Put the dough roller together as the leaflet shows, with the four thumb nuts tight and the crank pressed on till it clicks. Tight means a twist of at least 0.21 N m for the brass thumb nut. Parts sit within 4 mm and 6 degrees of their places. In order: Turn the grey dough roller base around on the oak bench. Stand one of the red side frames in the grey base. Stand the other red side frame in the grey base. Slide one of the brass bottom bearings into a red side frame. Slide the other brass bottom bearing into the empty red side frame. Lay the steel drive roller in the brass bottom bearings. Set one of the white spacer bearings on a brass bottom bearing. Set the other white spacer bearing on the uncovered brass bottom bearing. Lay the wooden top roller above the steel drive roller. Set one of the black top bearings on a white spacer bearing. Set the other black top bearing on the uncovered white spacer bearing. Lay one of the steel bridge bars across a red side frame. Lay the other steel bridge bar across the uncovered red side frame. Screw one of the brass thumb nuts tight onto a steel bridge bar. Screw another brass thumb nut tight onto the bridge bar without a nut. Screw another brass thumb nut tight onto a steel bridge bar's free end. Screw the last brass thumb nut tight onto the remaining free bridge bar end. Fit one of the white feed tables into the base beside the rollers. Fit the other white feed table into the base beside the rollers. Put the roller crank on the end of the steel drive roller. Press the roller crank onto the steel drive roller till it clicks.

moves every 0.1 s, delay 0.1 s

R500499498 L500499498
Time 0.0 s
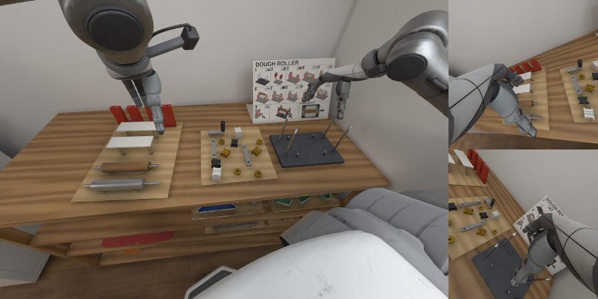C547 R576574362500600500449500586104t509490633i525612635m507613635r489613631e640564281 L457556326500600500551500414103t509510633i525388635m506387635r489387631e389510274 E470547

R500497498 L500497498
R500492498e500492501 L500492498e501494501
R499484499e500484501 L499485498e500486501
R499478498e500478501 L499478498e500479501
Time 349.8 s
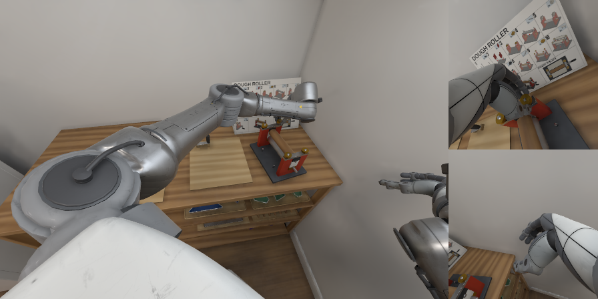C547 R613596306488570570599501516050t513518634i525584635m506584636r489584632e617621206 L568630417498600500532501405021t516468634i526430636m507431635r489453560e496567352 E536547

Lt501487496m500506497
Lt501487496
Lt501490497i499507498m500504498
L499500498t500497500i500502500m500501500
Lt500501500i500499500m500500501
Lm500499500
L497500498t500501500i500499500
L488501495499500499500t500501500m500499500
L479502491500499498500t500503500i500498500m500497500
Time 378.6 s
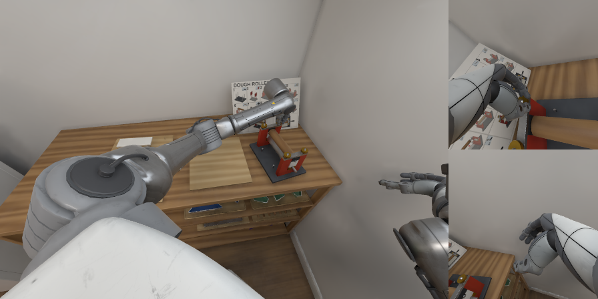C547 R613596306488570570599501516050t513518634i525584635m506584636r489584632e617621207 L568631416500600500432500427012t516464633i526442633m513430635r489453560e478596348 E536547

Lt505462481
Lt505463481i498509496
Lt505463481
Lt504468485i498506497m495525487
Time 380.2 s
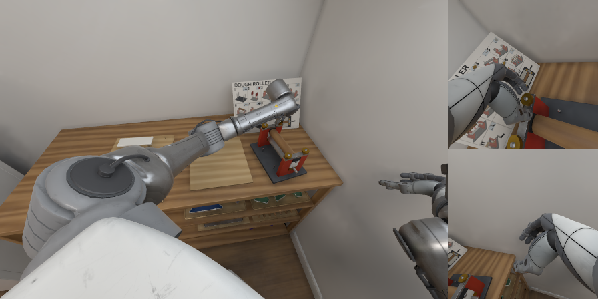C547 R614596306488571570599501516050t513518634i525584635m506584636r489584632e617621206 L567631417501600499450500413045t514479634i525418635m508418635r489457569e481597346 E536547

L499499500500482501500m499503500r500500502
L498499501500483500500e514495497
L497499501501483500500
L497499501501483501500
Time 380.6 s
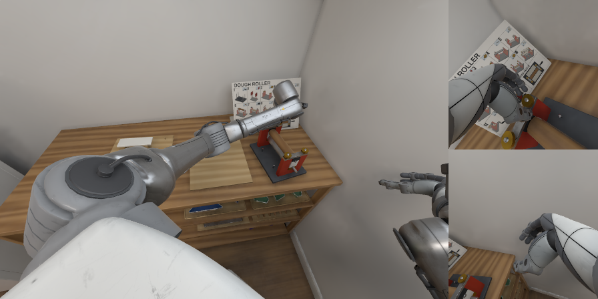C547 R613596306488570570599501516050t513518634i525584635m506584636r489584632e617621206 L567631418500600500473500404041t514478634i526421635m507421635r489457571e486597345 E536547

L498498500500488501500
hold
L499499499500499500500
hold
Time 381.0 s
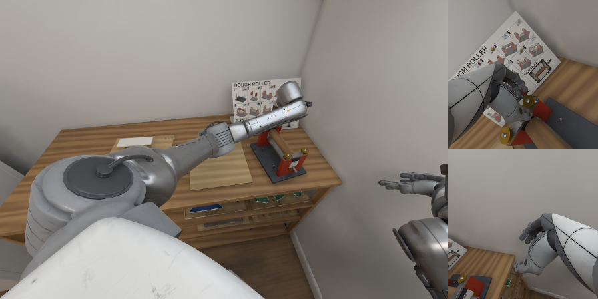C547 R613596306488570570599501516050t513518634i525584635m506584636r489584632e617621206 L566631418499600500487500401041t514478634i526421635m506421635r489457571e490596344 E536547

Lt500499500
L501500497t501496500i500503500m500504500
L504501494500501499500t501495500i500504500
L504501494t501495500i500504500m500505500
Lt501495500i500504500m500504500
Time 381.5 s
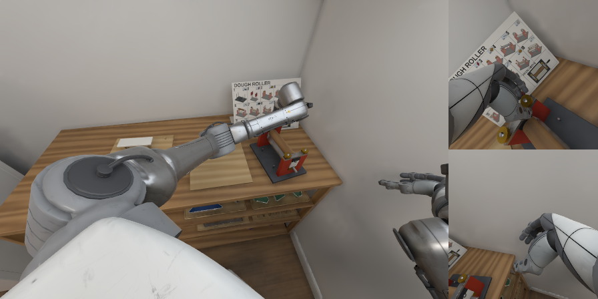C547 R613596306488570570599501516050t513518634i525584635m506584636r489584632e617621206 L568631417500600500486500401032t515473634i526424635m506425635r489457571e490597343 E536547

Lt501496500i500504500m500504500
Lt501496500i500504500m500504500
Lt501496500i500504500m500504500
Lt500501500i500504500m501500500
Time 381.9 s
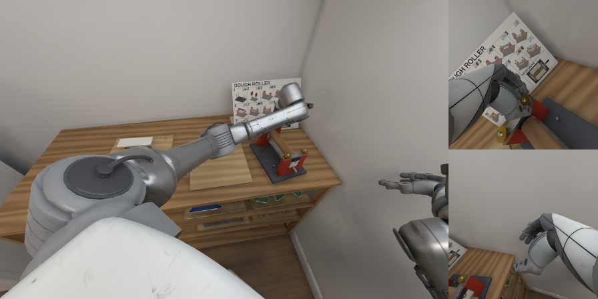C547 R613596306488570570599501516050t513518634i525584635m506584636r489584632e617621206 L568631417500600500486500401025t515470634i526429635m506429635r489457571e490597343 E536547

Li500504500m500499500
Lt501485496i499505499m500507498r500500499
Lt503470490i498512496m499514495r500500497
Lt503470490m499513495
Lt503468487i498514494m499515493r500500497
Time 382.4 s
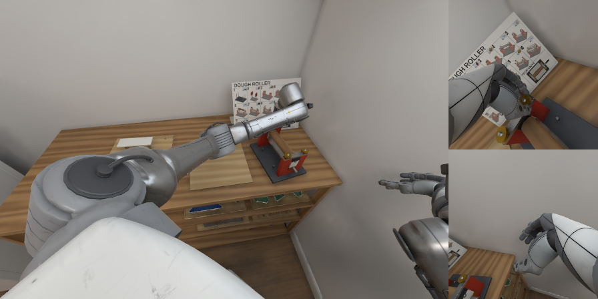C547 R613596306488570570599501516050t513518634i525584635m506584636r489584632e617621206 L568631417500600500486500401020t516468634i526431635m506431635r489457569e490597343 E536547

L499499499t504464485i497517494m500516493r500500497
L499499499501504500500t504461482i496518493m500518491r500500497
L499498499501509500500t505458479i496520492m500520490r500500497
L499498500500512500500t505458479r500499497
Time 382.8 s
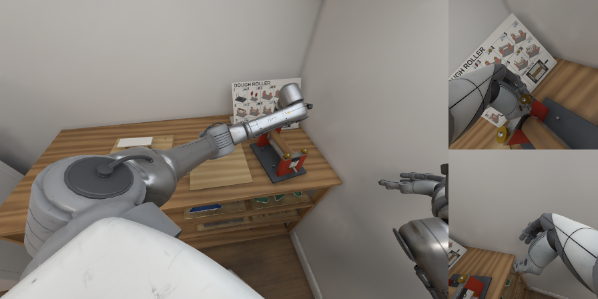C547 R613596307488570570599501516050t513518634i525584635m506584636r489584632e617621206 L568632417500600501482501402019t516467634i526432635m506431635r489457565e490597343 E536547

L499499500500512500500t505458479r500499497
L499499499500513499500t505458479r500499497
L499498499500513499500t505459479r500499498
L500498500500514500500t504459479
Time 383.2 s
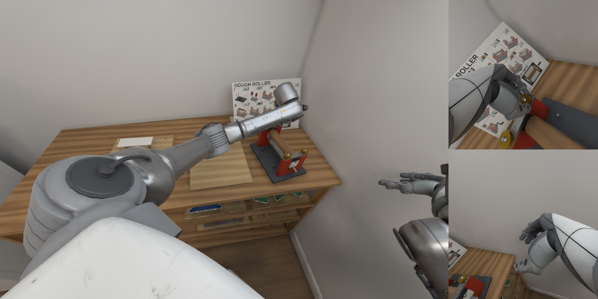C547 R614596307488570570599501516050t513518634i525584635m506584636r489584632e617621206 L568632417500600500466500406019t516466634i526431635m506432635r489455562e486598345 E536547

L500498499500514500500t504459479i496522491r500498499
L500498499500514500500t504459479
L501498499500514499500t504459479
L501498499500511499500t504459479
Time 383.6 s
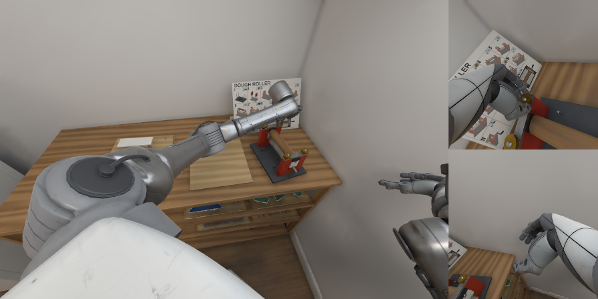C547 R614596307488570570599501516050t513518634i525584635m506584636r489584632e617621206 L568632417500600500450500413019t516467634i525430635m506432635r489453560e482598346 E536547

Lt504458479
Lt504458479i498520492
Lt504458479
Lt503463484i499517494m499518492
L499499500t501484495i500507498m500508497
L499500500t500501500i499500500m500501500
Li499499500m500499500
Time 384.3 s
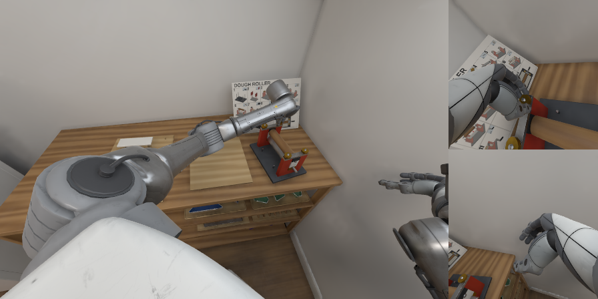C547 R614596307488570570599501516050t513518634i525584635m506584636r489584632e617621206 L568631417501600500445501417020t516468634i525432635m507431635r489453560e481597347 E536547

Li499499500
L498494499t500499500i500499500m500499500
L498487499t500501500i500497500m500498500
L498479499t499505499i500493500m500494499r500501502
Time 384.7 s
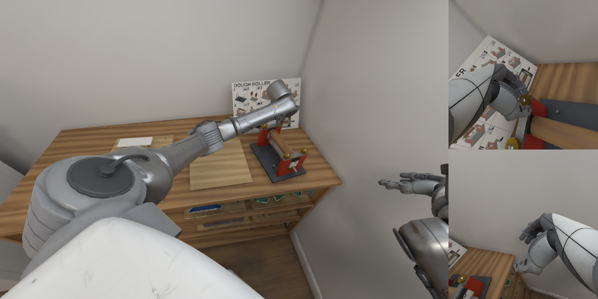C547 R613596307488570570599501516050t513518634i525584635m506584636r489584632e617621206 L568631417501600500444500417024t515470634i524430635m507429635r489453560e481597347 E536547

L499475499t499509499i501489500m500491500r500502505
L499480499t499507500i501492501m500494501r500501506
Li501497501m500498501r500501506
Lt500500501i501501500r500501505
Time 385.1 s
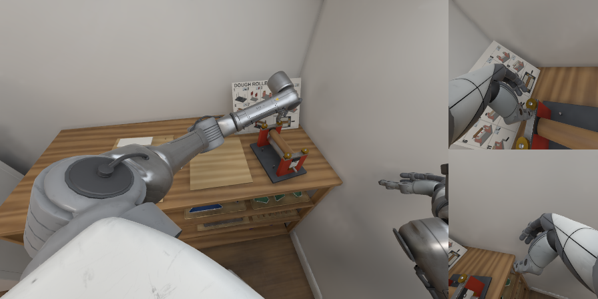C547 R613596306488570570599501516050t513518634i525584635m506584636r489584632e617621206 L568623417501600500444501417041t514478634i525420635m507421635r489455565e481594348 E536547

Lr500501504
Lt500499500i500501500
hold
hold
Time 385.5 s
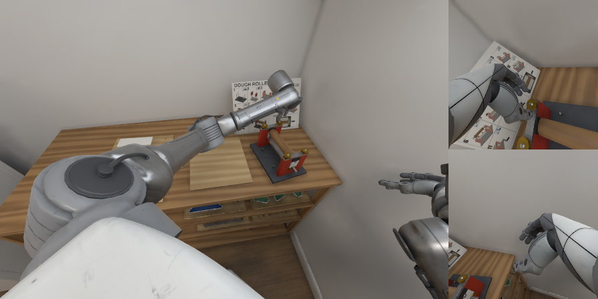C547 R613596306488570570599501516050t513518634i525584635m506584636r489584632e617621206 L568623417501600500444501417040t514478634i526421636m507421636r489456571e481594348 E536547

L500499498
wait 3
L499498499t500501500i500499500
Lt499506501i500493501m500496500r500501504
Lt497517502i500481502m500486501r499504520
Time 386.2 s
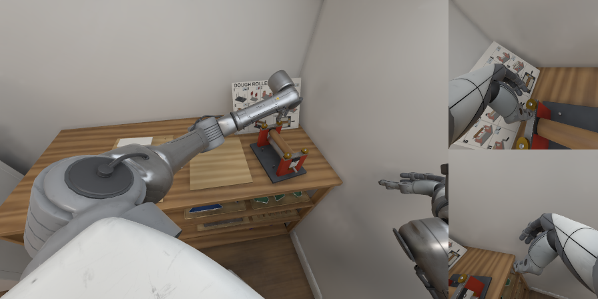C547 R613596306488570570599501516050t513518634i525584635m506584636r489584632e617621206 L568623416501600500444501417041t514478634i526420636m507421636r489456571e481594348 E536547

Lt496526500i499476501m500475501r498480549
Lt496524497i499480498m500473499r498443554
Lt498515497i499487497m500481498r500439535
Lr501459509
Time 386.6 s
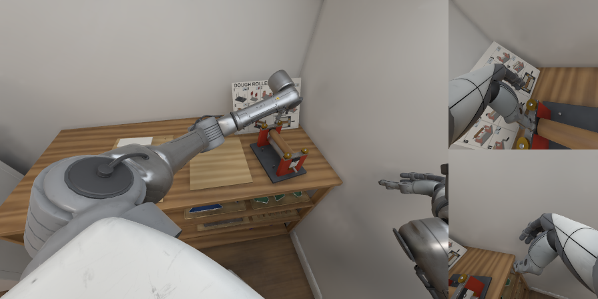C547 R613596306488570570599501516050t513518634i525584635m506584636r489584632e617621206 L568623417501600500444501417092t510503635i525394637m507396637r488435623e481594348 E536547

L499499499r501481499
Lr500488498
L493499498500499500500t501495500i501499499m499504500r500501499
L479499497500498501500t501492500i501502499m499507500r500509500e483503504
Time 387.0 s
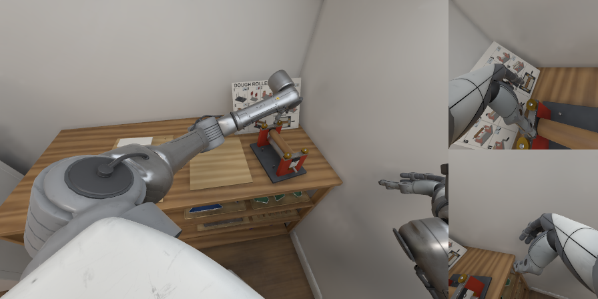C547 R613596306488570570599501516050t513518634i525584635m506584636r489584632e617621206 L568623417501600500444501417103t509510633i524391636m507387635r488390632e481594348 E536547

L462500496500497501500t502490500i500505499m500510500r500512500
L446501496499495500500t502490500i500507499m500510500r500510500
L437501495499494500500i500508499m500510500r500504500
L434501495499494500500t501494501i500504500m500505501r500504500
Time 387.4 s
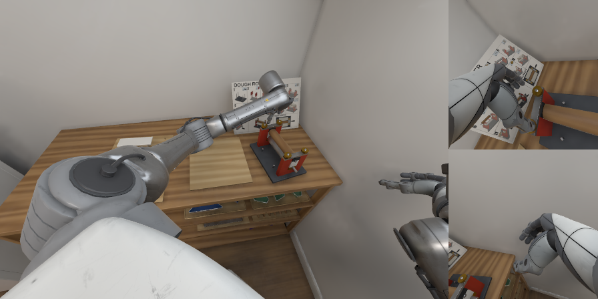C547 R613596306488570570599501516050t513518634i525584635m506584636r489584632e617621206 L555623415500600500448500415084t511498633i525398636m506398635r488402631e468598349 E536547

L436501494499494500500i500505500m500505500
L436501494499494501500t500491500i500505500m500502500
L436501494499494501500t500501500i500501500m500501500
L435501494499493501500t500501500i500501500m500501500
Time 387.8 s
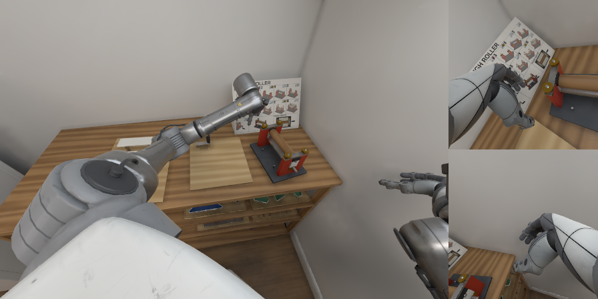C547 R614596307488570570599501516050t513518634i525584635m506584636r489584632e617621206 L529623413501600500455500411069t512491634i525405635m506405635r488406631e447604346 E536547

L435502494499492501500
L435502494499492501500
L436502494499492501500
L436502494499492501500e453496482
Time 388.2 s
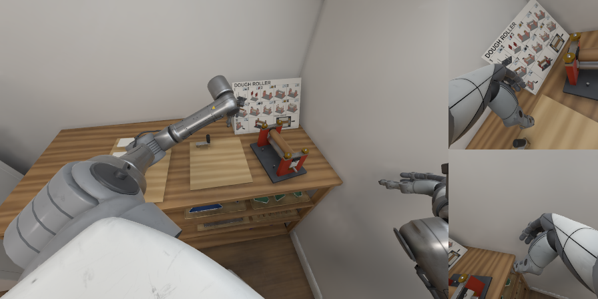C547 R614596307488570570599501516050t513518634i525584635m506584636r489584632e618621206 L503624411500600500465500407070t512492634i525406635m506406635r488406631e426606340 E536547

L436502494499492501500
L437502494499492501500
L437502494499492500500
L437502494499492500500
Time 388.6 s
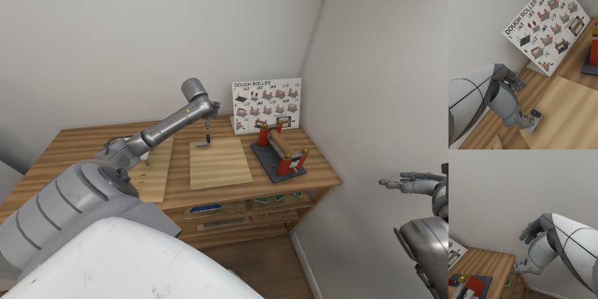C547 R614596307488570570599501516050t513518634i525584635m506584636r489584632e618621207 L477625408500600499475499403070t512492634i525406635m506406635r488406631e407605331 E536547

L437501493499492501500
L437501494499492501500
L439502494499492501500
L439504494500492501500
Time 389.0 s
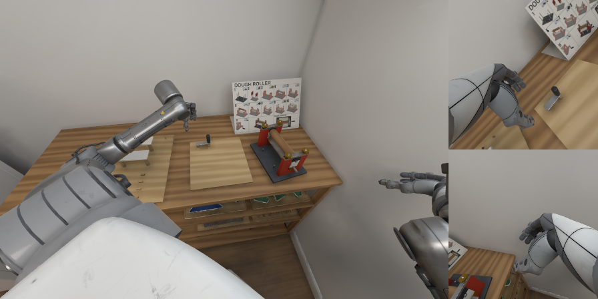C547 R614596307488570570599501516050t513518634i525584635m506584636r489584632e618621207 L452626406501600497486497401070t512492634i525406635m506406635r488406631e391603319 E536547

L441506493500493501500
L443507494500494501500
L445509494500495501500
L446510494500495501500
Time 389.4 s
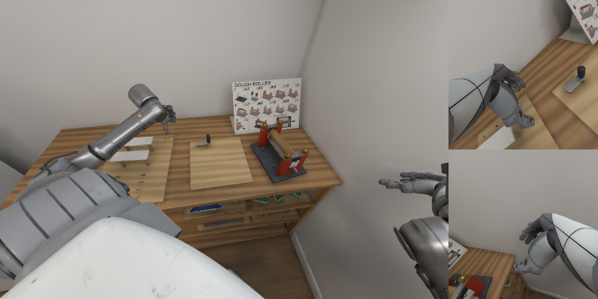C547 R614596307488570570599501516050t513518634i525584635m506584636r489584632e618621207 L427629404501600497496497400070t512492634i525406635m506406635r488406631e381601307 E536547

L446511494499495501500
L447511495500495501500
L448511494500495501500
L447511494500495501500
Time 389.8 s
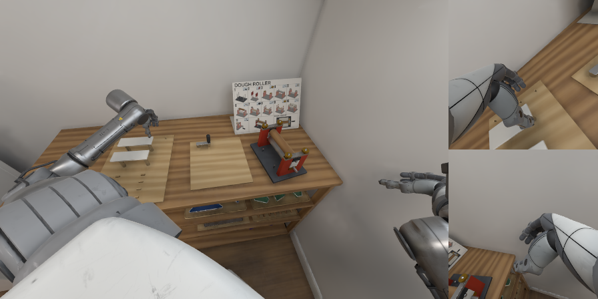C547 R614596307488570570599501516050t513518634i525584635m506584636r489584632e618621207 L402634402500600496504496400070t512492634i525406635m506406635r488406631e374600295 E536547

L450510495500496500500
L457509495500497500500
L469506496500497501500
L485502497
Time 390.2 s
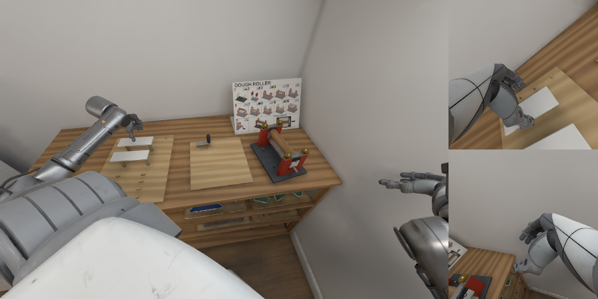C547 R614596307488570570599501516050t513518634i525584635m506584636r489584632e618621207 L385639400501600496509496400069t512492634i525406635m506406635r488406631e372599290 E536547

hold
hold
hold
hold
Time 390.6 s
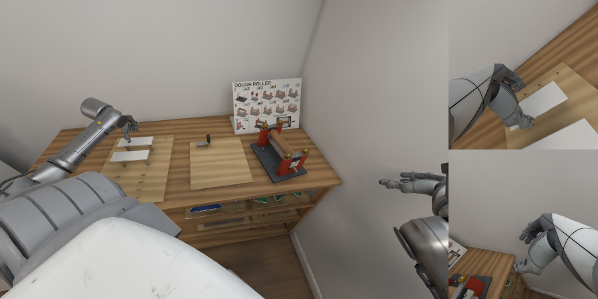C547 R614596307488571570599501516050t513518634i525584635m506584636r489584632e618621207 L381639400500600496510496401069t512492634i525406635m506406635r488406631e372599289 E536547

hold
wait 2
L501506498
L501514498
L501520498501500499500
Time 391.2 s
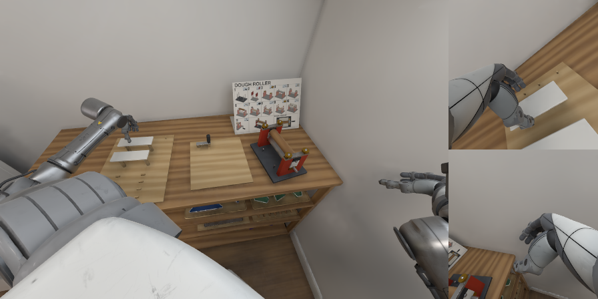C547 R614596307488571570599501516050t513518634i525584635m506584636r489584632e618621207 L381640400500600496510496401069t512492634i525406635m506406635r488406631e372599289 E536547

L500519498
L500516499
L501512499
L501506499
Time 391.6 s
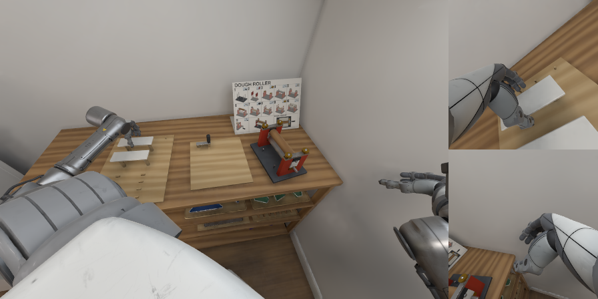C547 R614596307488571570599501516050t513518634i525584635m506584636r489584632e618621207 L381648400501600496510496401069t512492634i525406635m506406635r488406631e374603288 E536547

hold
hold
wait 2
L500499498t500498500i500504500m500503500r500503500
L500500498t501496500i500505500m500505500r500505500
